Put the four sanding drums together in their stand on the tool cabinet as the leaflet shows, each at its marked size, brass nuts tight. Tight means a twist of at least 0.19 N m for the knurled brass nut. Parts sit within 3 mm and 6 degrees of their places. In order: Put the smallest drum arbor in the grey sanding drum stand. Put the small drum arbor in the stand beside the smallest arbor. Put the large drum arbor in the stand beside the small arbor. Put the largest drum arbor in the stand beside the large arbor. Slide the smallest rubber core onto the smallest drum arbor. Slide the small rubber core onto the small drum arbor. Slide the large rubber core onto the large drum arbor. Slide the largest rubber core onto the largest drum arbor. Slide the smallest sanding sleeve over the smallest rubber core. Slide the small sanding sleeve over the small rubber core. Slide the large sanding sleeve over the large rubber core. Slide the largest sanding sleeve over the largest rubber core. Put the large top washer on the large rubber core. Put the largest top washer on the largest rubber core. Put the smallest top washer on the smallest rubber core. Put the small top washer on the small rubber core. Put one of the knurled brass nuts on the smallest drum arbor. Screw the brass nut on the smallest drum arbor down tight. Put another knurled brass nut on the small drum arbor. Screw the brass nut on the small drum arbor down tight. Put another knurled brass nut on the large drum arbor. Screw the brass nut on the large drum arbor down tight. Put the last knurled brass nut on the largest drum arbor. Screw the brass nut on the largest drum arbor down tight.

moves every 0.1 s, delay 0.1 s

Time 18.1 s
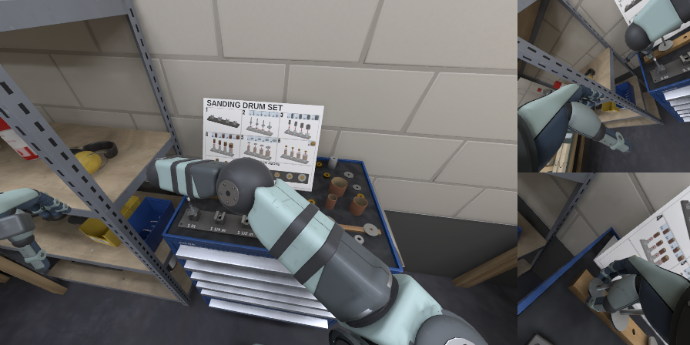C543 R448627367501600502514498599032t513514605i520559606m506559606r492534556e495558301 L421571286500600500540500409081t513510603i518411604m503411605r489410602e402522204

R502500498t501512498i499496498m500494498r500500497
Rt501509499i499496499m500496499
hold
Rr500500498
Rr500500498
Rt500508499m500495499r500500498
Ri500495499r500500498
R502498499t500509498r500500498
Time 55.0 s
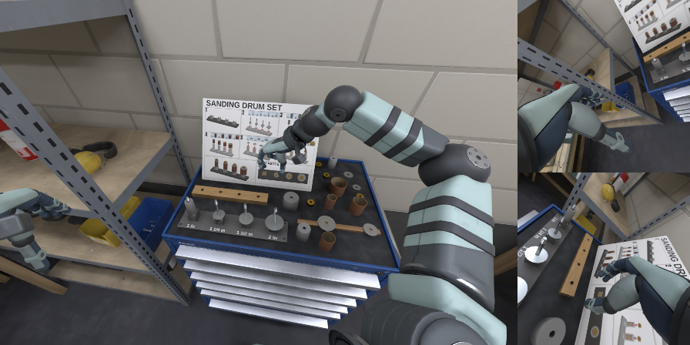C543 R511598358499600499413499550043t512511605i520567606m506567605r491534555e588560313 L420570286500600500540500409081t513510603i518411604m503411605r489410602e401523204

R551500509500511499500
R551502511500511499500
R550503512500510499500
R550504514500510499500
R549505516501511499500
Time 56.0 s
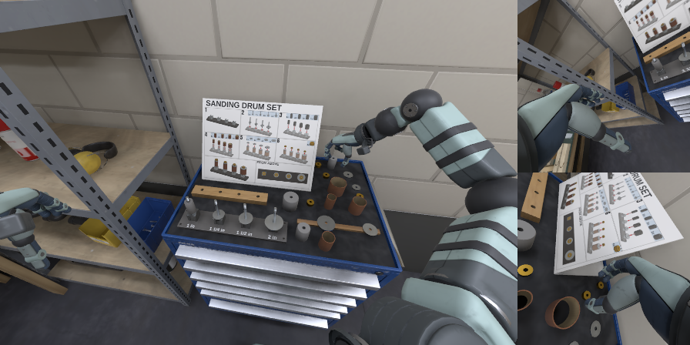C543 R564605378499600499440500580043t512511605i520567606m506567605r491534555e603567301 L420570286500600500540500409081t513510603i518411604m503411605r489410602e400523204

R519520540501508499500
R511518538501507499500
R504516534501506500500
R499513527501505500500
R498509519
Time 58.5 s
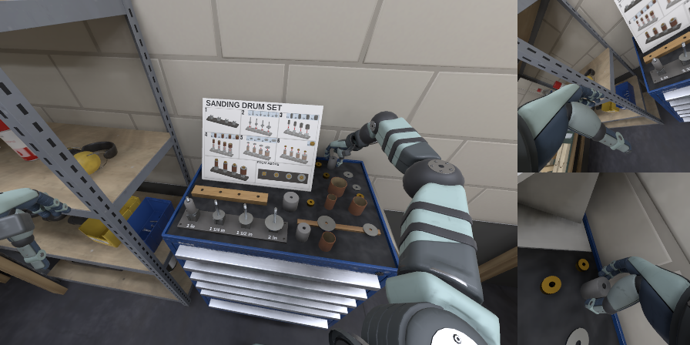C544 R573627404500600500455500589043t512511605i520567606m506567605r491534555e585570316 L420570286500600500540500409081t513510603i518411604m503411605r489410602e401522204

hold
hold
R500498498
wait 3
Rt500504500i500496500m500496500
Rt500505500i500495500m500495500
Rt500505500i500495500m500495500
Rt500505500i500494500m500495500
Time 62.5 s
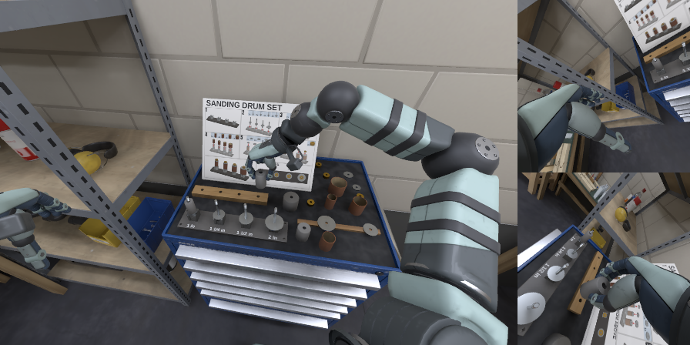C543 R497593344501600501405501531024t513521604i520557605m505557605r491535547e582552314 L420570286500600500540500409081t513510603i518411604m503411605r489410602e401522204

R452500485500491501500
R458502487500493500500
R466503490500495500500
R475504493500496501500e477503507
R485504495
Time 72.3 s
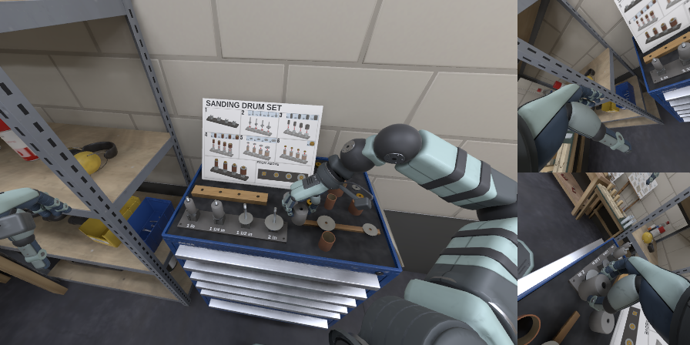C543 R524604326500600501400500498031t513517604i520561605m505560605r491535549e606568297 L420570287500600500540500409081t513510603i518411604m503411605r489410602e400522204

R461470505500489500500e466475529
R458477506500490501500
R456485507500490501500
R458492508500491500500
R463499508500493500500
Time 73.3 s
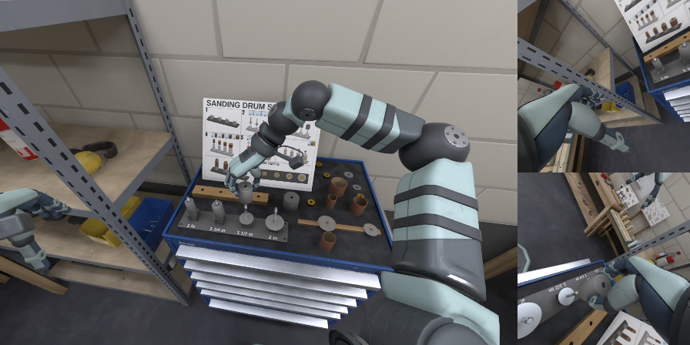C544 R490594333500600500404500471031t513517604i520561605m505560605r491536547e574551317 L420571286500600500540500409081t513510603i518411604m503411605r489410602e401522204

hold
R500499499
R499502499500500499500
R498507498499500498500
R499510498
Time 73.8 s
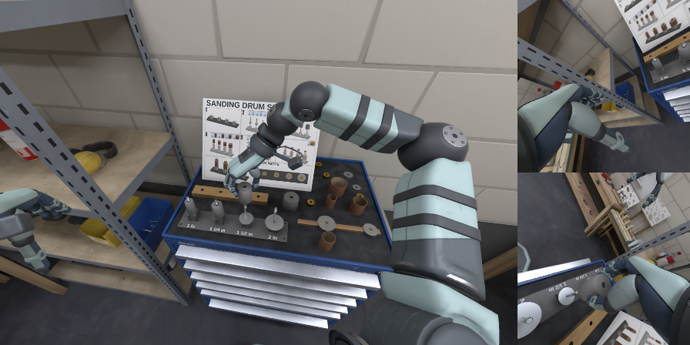C543 R489595333501600500404501471031t513517604i520561605m505560605r491536547e573551317 L420570286500600500540500409081t513510603i518411604m503411605r489410602e401523204

R500509498
R500508499
R500509499500500500500
R501513498
R501519499
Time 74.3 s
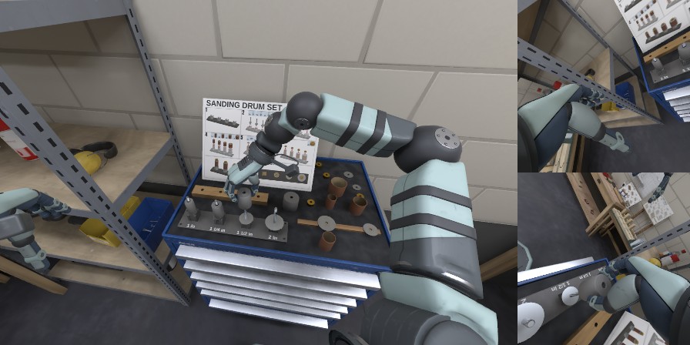C543 R489600333502600500404501471031t513517604i520561605m505560605r491536547e573553318 L420570286500600500540500409081t513510603i518411604m503411605r489410602e401522204

R500525499e500515505
R500528499
R501526499
R501520498
R500512498t500514497r500501500
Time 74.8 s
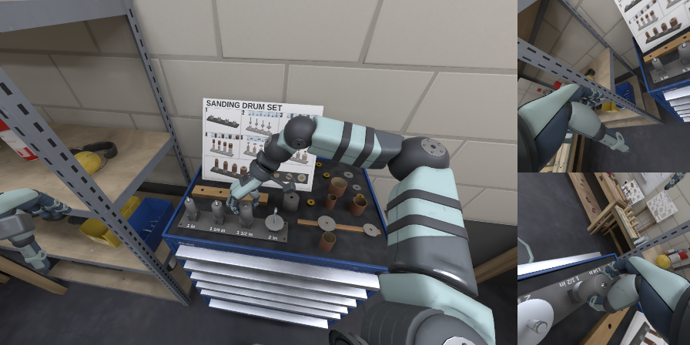C544 R489614333502600499404501471031t513517604i520561605m505560605r491536547e574560320 L420571286500600500540500409081t513510603i518411604m503411605r489410602e401523204

hold
hold
hold
hold
Rt500507499i500496500m500497500
R501498499t501500500i500499500m500499500
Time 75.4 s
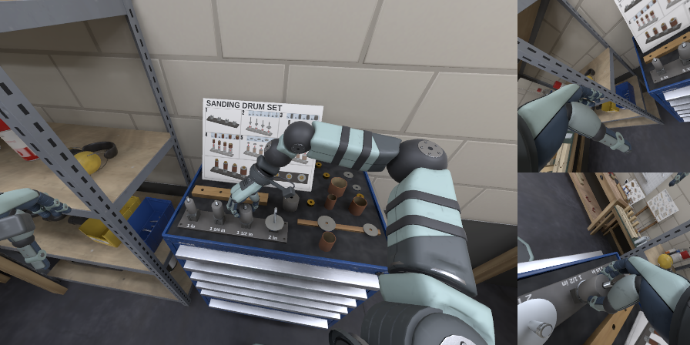C544 R489616332502600499404501471031t512517604i520561605m505561605r491537547e574561320 L420571286500600500540500409081t513510603i518411604m503411605r489410602e401523204

Rt500499500i500501500m500501500
hold
R500499499t500500499i500501500m500501500
R500497499t500499500i500501500m500501500
R500491499t500496500i500505500m500506500
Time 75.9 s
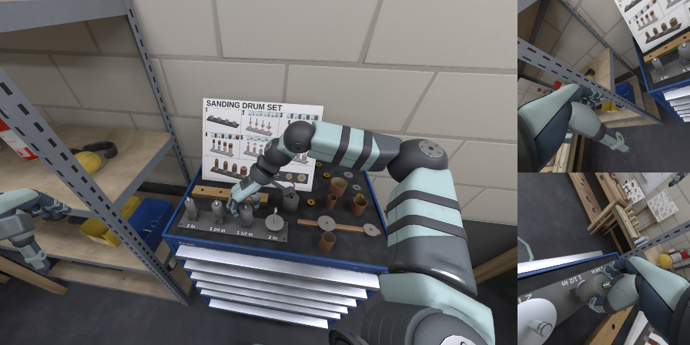C543 R489616333502600499404501471035t512514604i520563605m505562605r491537547e574561320 L420571286500600500540500409081t513510603i518411604m503411605r489410602e401523204

R501482499t500491500i500508500m500509500r500499504
R504473500t501490500i500511500m500511500
R509468504t501490500i500510500m500510500r500499504
R523473511r500499504
R536483518r500499504e516496491
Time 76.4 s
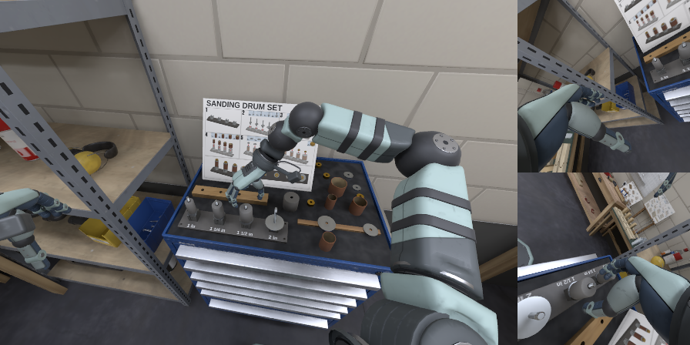C543 R494603335501600500404501471061t513503604i520576605m506576605r491535552e577555317 L421571286500600500540500409081t513510603i518411604m503411605r489410602e401523204

R543496522500500501500t500499500e518504492
R544507523r500499502
R542516522
R539521519
R533523516
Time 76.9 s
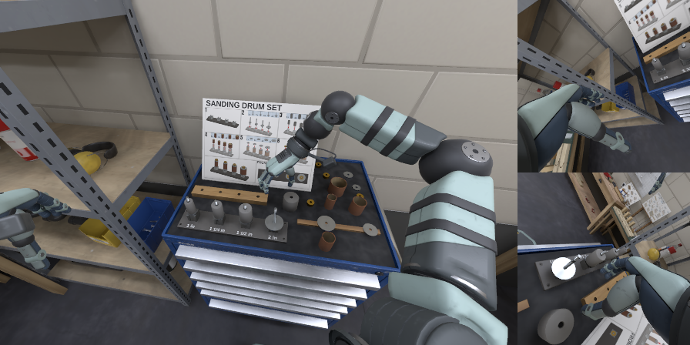C544 R515606347500600500404500471063t512501604i520577605m506577605r491534555e584557314 L420570286500600500540500409081t513510603i518411604m503411605r489410602e400523204

R526523512501500500500
R517521508
R509518504500500500500
R503510501
hold
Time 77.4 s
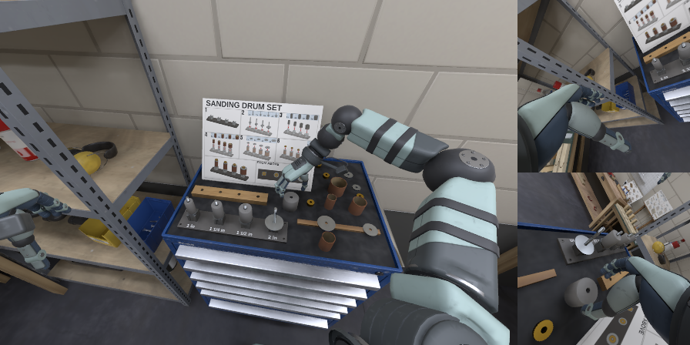C544 R525618353500600500404500471063t512501604i520577605m506577605r491534555e588561313 L420570286500600500540500409081t513510603i518411604m503411605r489410602e401523204

hold
hold
hold
hold
R500506498
R500514498
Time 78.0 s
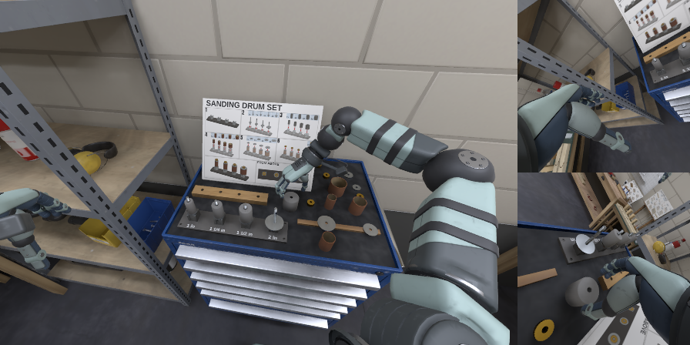C543 R525618353500600500404500471063t512501604i520577605m506577605r491534555e588561313 L420570286500600500540500409081t513510603i518411604m503411605r489410602e401522204

R500518499
R500517499
R500514499
R500510498
R500505498
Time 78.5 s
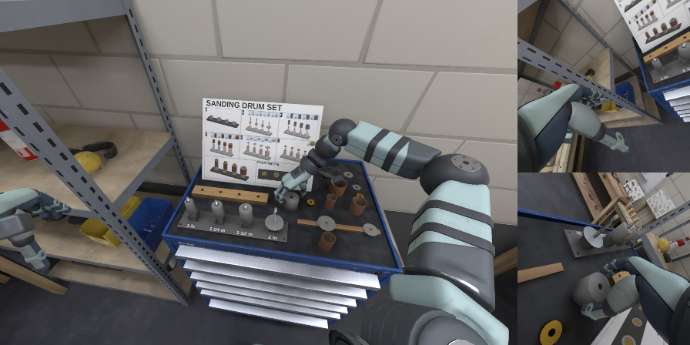C544 R525627353500600500404500471062t512501604i520577605m506577605r491534555e589565313 L420571286500600500540500409081t513510603i518411604m503411605r489410602e401522204

hold
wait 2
Rt500505500i500497500m500497500
R500499499t500507500i500495500m500495500
hold
Rt500506500i500495500m500495500
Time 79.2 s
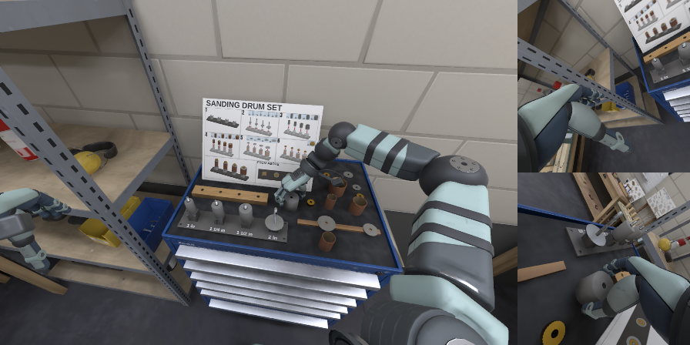C543 R525628353500600500404500471057t513505604i520574605m505574605r491534555e589565313 L420571286500600500540500409081t513510603i518411604m503411605r489410602e401522204

Rt500505500i500495500m500495500
Rt500505500i500495500m500495500
Rt500500501i500495500m500495500
Rt500502500i500499500m500499500
Rt500508499i499497499m500497499r500500499
Rt501515498i499495499m500495498r500500497
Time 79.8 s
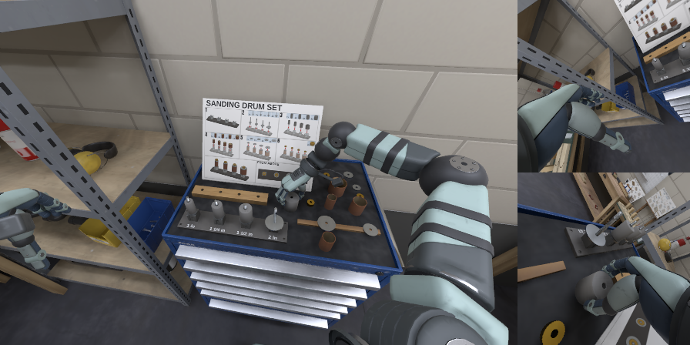C543 R525628353500600500404500471047t512509605i520568606m505568606r491534555e589565313 L420571286500600500540500409081t513510603i518411604m503411605r489410602e401523204

R500495499t501516498i499493499m500494498
R499486498500502500500t501516498i499492500m500492499e500500500
R497477494500503500500t501515498r500500498
R494470489500504500500r500500498
R490462483501506500500r500500498
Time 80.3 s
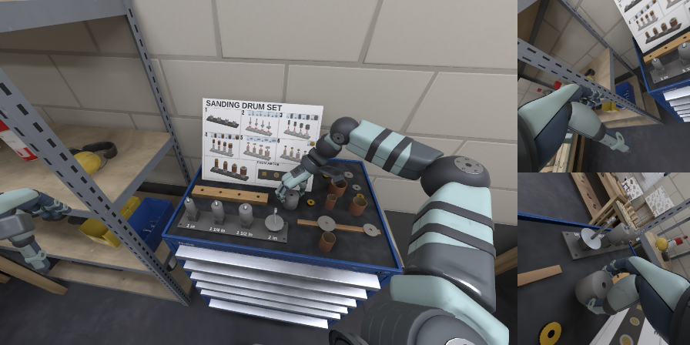C544 R525623352500600500404500473043t513512604i520568605m505568605r491534552e590565312 L420571286500600500540500409081t513510603i518411604m503411605r489410602e401522204

R486458478500508500500i500492499r500500498
R484456475500509500500
R482457473500509500500r500501498
R482461472500508500500
R483467473500507500500
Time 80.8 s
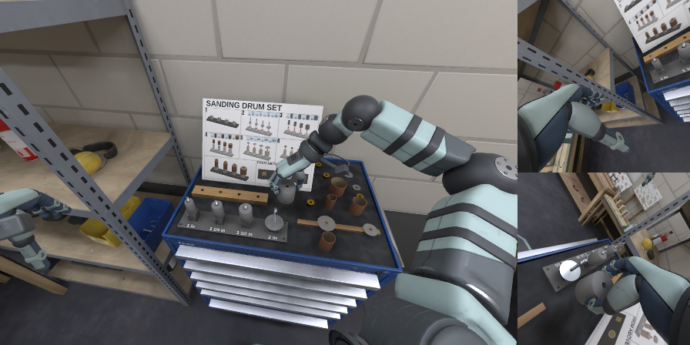C543 R516599339500600501401500489043t513511604i520567605m506567605r491534549e594558307 L420571286500600500540500409081t513510603i518411604m503411605r489410602e401523204

R486478478500505500500r500501499
R490492483500503500500
R493500489499502500500
R497501495
R500500498500500501500
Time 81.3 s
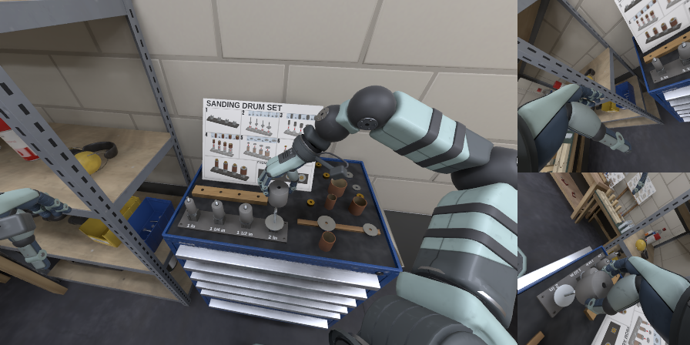C543 R511592330500600500400500497043t513511604i520567605m506567605r491535548e594556307 L420571286500600500540500409081t513510603i518411604m503411605r489410602e401523204

hold
hold
R499506498
R499513497
R499514498
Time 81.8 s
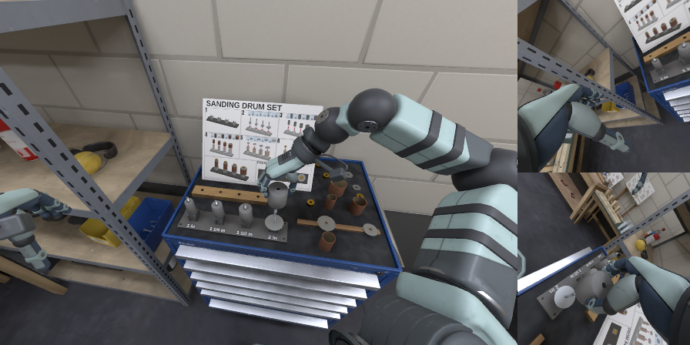C543 R510594330500600500400500496043t513511604i520567605m506567605r491535548e595557307 L420571286500600500540500409081t513510603i518411604m503411605r489410602e401523204

R500511498
R500510498
R500511499
R500515499
R500521499e501511502
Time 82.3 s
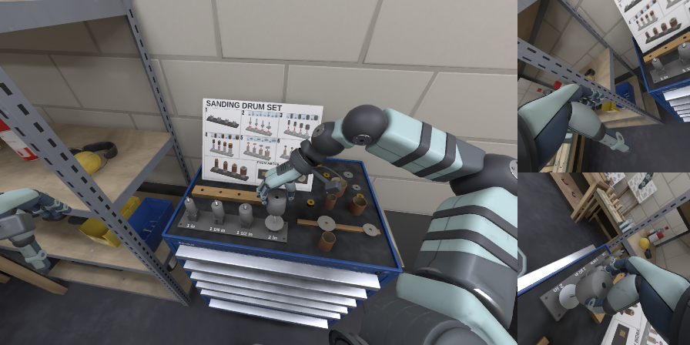C543 R510601329500600500400500496043t513511604i520567605m506567605r491535548e595559307 L420571286500600500540500409081t513510603i518411604m503411605r489410602e401523204

R500527498e502513502
R500528499e501513502
R501523499e501510501
R500516498
R500507498
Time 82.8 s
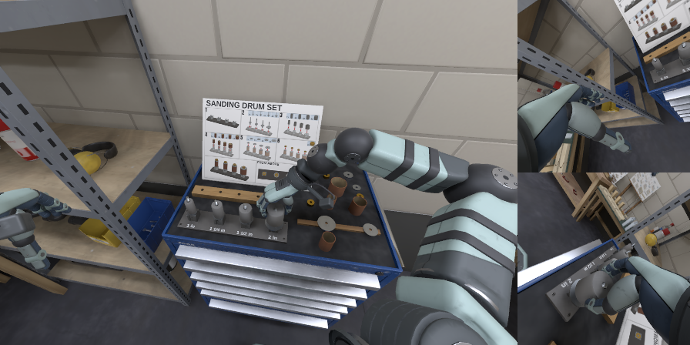C544 R510615329499600500400499496043t513511604i520567605m506567605r491535548e597566307 L420571286500600500540500409081t513510603i518411604m503411605r489410602e401523204

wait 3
Rt501511499i499494500m500495499r500501499
Rt500504500i500498500m500498500r500500499
R500498499t500499500i500501500m500501500r500499500
Rr500499501
Ri500501500m500501500r500500501
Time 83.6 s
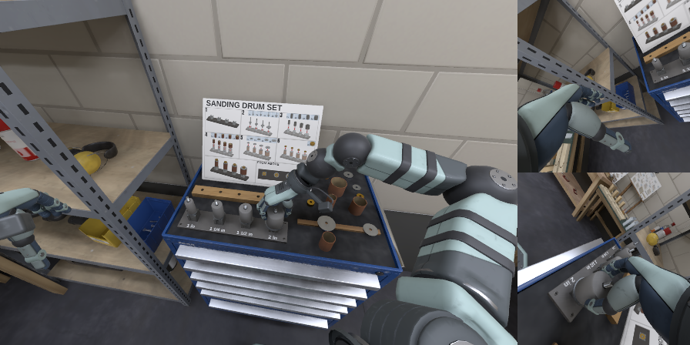C543 R510616329499600500400499496047t512509604i520569606m506569606r491535547e597566307 L420571286500600500540500409081t513510603i518411604m503411605r489410602e401522204

R500497498t500499500i500501500m500501500
R500491498t500497500i500503500m500503500
R500482499t500493500i500506500m500506500r500499502
R504473501i500506500m500506500r500499504
R511470504r500499505
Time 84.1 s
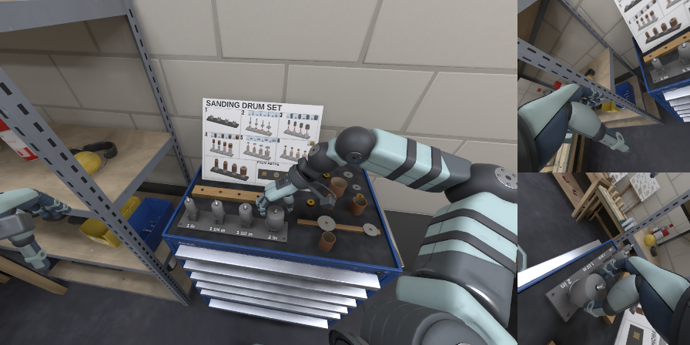C543 R511609330499600500400499496058t512504605i521575606m506574606r491534550e597564306 L420571286500600500540500409081t513510603i518411604m503411605r489410602e401523204

R524474511r500499505
R537482517i499500500
R544492520r500500502
R546501520
R545509520
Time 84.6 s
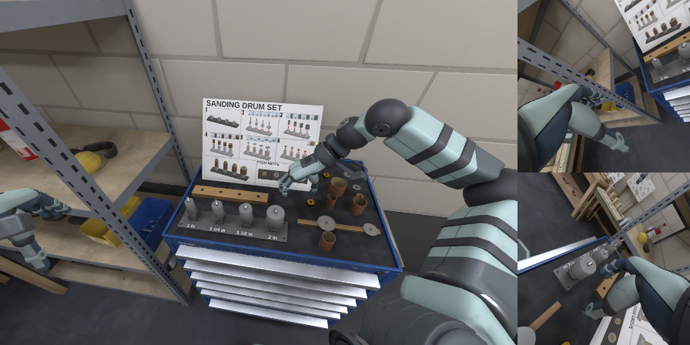C543 R528601338499600500400499496061t512502604i520576606m506576606r491534555e601563302 L420571286500600500540500409081t513510603i518411604m503411605r489410602e401523204

R543513520r500500501e505499493
R541516520e504496494
R540518519t500501500e501495497
R534521515e500494498
R527521512e498496501
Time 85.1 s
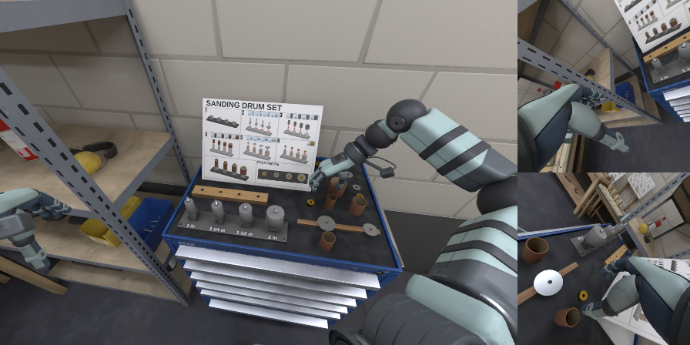C543 R551610350499600500400499497061t512502604i520576606m506576606r491534556e604564298 L420571286500600500540500409081t513510603i518411604m503411605r489410602e400523204

R518519508e498498502
R511517504e499499501
R505509501
hold
hold
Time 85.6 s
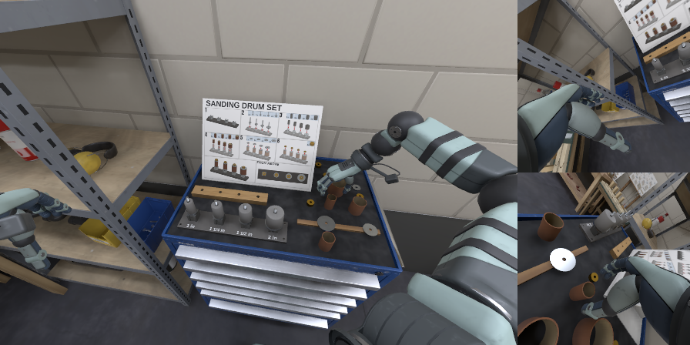C543 R559618354500600500400500497060t512503604i520576606m506576606r491534556e604563298 L420571286500600500540500409081t513510603i518411604m503411605r489410602e400523204

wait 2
R499506498t500502500m500499500
R500513497t500505500i500496500m500495500
R500516497t500505500i500493500
R500516498t500505500i500491500m500495500
R500513499t500505500i500497500m500495500
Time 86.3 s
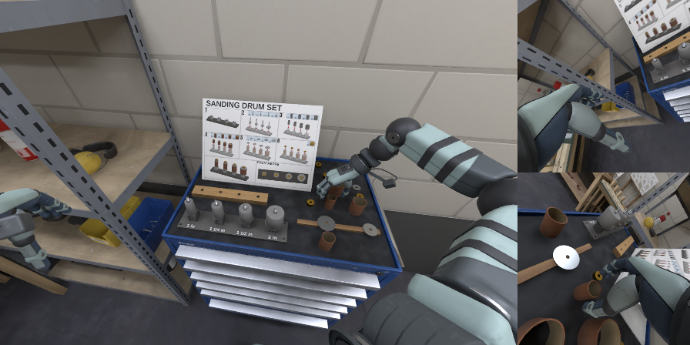C543 R559624354500600500400500497052t512507604i520571606m506572606r491534556e605565298 L420571286500600500540500409081t513510603i518411604m503411605r489410602e400523204

R500510498t500504500i500497500m500495500
R499505498t500503500m500498499
Rt501508500i500495500m500496499r500500498
Rt500501500i500499500m500499500r501500500
hold
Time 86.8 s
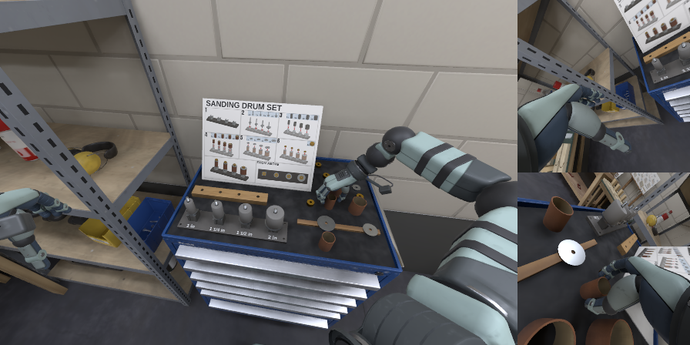C543 R559628354500600500400500497041t513512604i520566606m506567605r491534555e605566298 L420571286500600500540500409081t513510603i518411604m503411605r489410602e400523204

Rr500500501
hold
Rt500502500i500497500m500498500
Rt500505500i500494500m500494500
Rt500505500
Rt500505500i500494500m500494500
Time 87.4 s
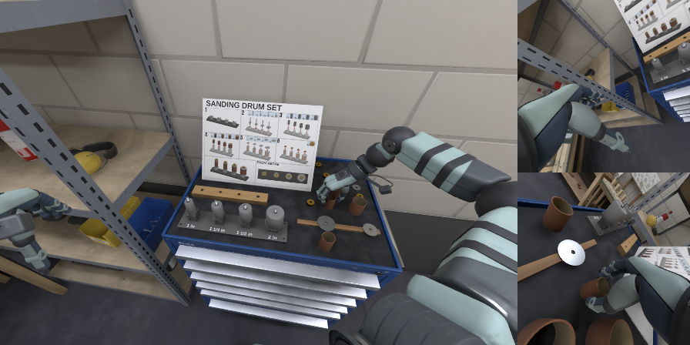C543 R559628354500600500400500497033t513516605i520561606m506562606r492534556e605566298 L420571286500600500540500409081t513510603i518411604m503411605r489410602e400523204

Rt500504500i500494500m500494500
Rt500504500i500494500m500494500
Rt500504500i500493500m500494500
Rt500501499i500498499m500499499
Rt500506499i500497499m500498499r500500499
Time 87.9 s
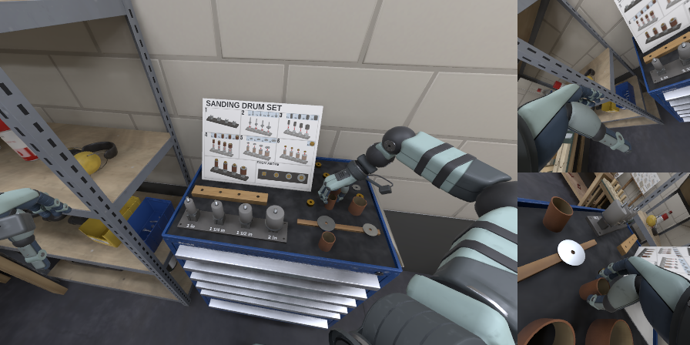C543 R559628354500600500400500497025t513518605i520555606m506555606r492534556e605566298 L420571286500600500540500409081t513510603i518411604m503411605r489410602e400523204

Rt501511498i499496498m499497498r500500497
R500498499t501513497i499494498m499495498
R497491498
R492484498t501512497i499493498m500494498r500500498
R482481496r500500498
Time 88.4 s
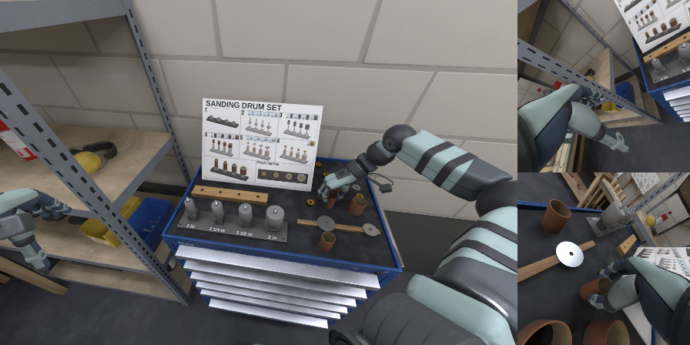C544 R558626354500600501400500497023t513520604i520555605m505555605r492534553e605566298 L420571286500600500540500409081t513510603i518411604m503411605r489410602e400523204

R471480495r500500498
R460479494
R454479493r500500498
R451480493
R449481493
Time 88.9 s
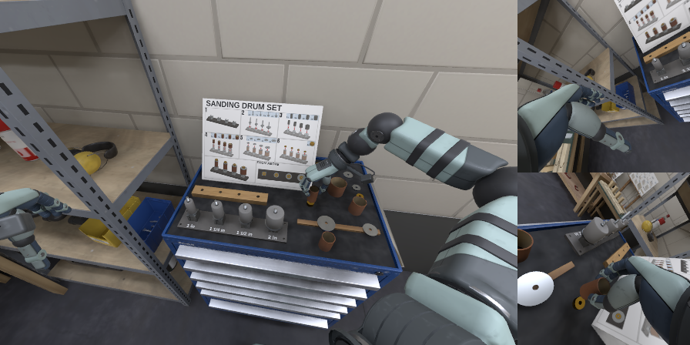C543 R536614351500600500400500497023t513520604i520555605m505555605r492534550e600559301 L420571286500600500540500409081t513510603i518411604m503411605r489410602e401523204

R449481493r500501498
R449482492
R449483492e474487516
R449484493e471488517
R449484493r500501499
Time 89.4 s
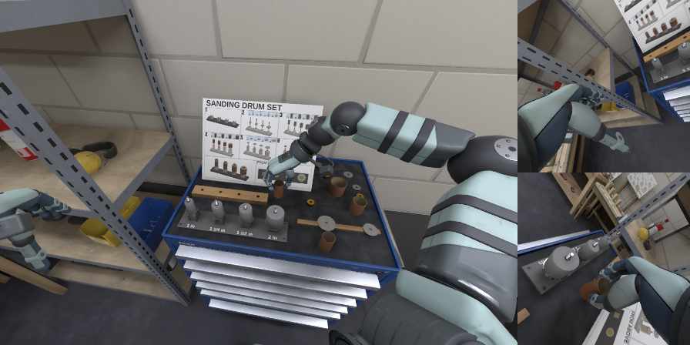C543 R510605347500600500400500496022t513520604i520555605m505555605r492535548e590551308 L420570286500600500540500409081t513510603i518411604m503411605r489410602e401522204

R449484493
R449485492
R449486492
R448487493
R448488493e455493509
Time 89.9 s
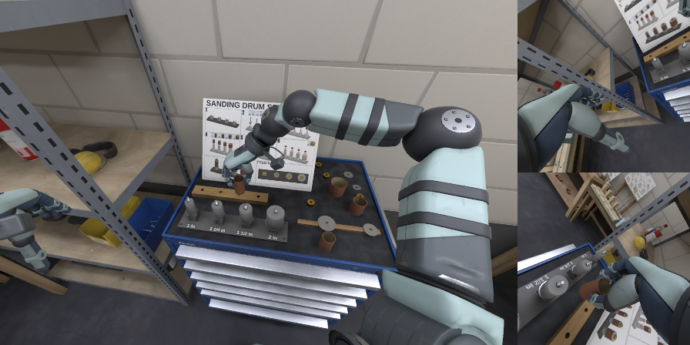C543 R482597343500600500400500496022t513520604i520555605m505555605r492536547e570543315 L420571286500600500540500409081t513510603i518411604m503411605r489410602e401522204

R449489493e454495507
R450490493e453495503
R454493493e456497500
R461497493
R471501495
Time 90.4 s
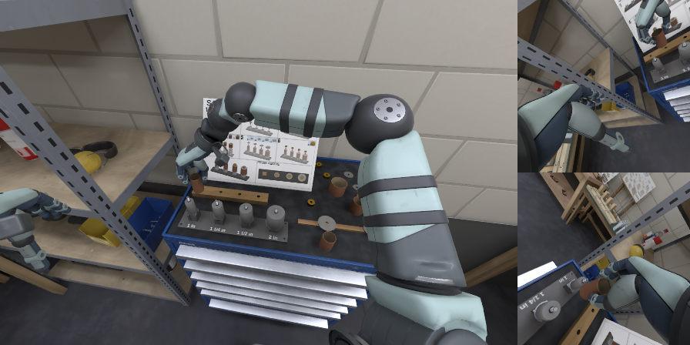C543 R453593339500600500400500496022t513520604i520555605m505555605r492536547e542539316 L421570286500600500540500409081t513510603i518411604m503411605r489410602e401522204

R481504497
R492504498
hold
hold
hold
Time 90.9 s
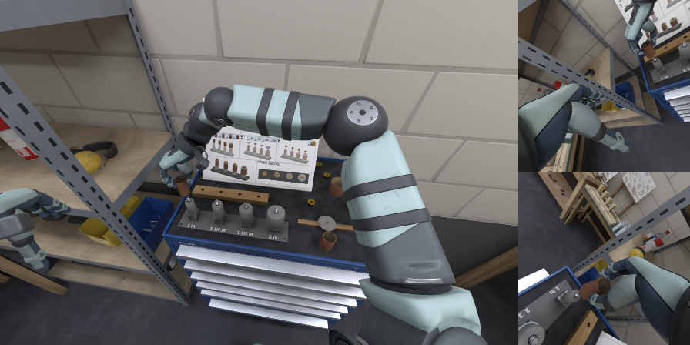C543 R447594338500600500400500496022t513520604i520555605m505555605r492536547e537540316 L421570286500600500540500409081t513510603i518411604m503411605r489410602e401522204

R501499499
hold
hold
R502500500
hold
hold
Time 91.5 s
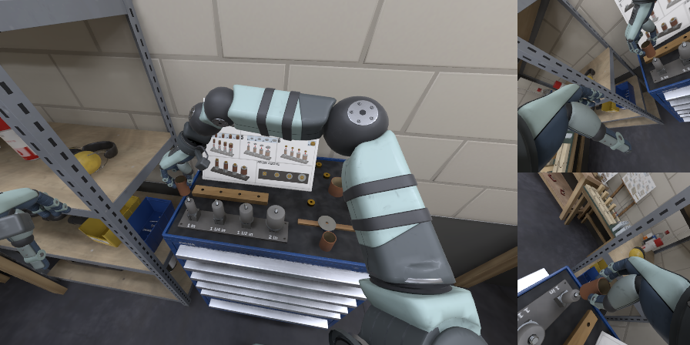C543 R447594338500600500400500496022t513520604i520555605m505555605r492536547e537540316 L421570286500600500540500409081t513510603i518411604m503411605r489410602e401522204

R502499499
hold
R502502499
R502509498
R502514498
R502515499
R502513499
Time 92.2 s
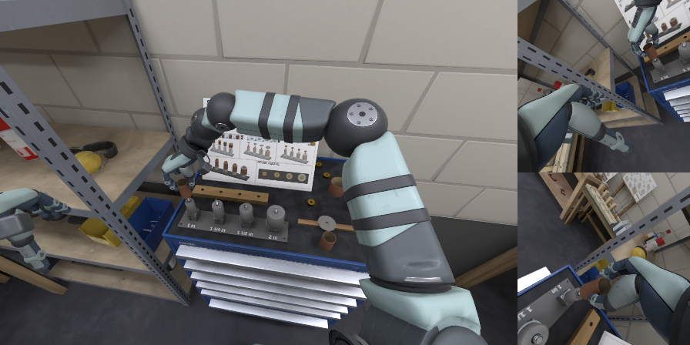C543 R448598338500600500400500496022t513520604i520555605m505555605r492536547e538541317 L421570286500600500540500409081t513510603i518411604m503411605r489410602e401522204

R501509499
R501508499
R501509499
R501512499t500512498m500495499
R502515499
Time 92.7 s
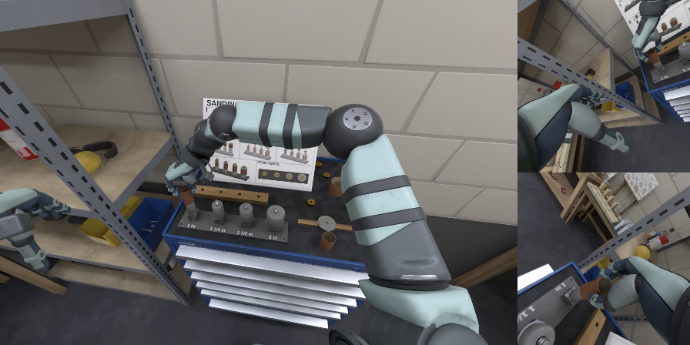C543 R448604338500600500400500496022t513520604i520555605m505555605r492536547e538544319 L421570286500600500540500409081t513510603i518411604m503411605r489410602e401522204

R502518499
R501520499
R501519499e498514506
R501515499
R501508499
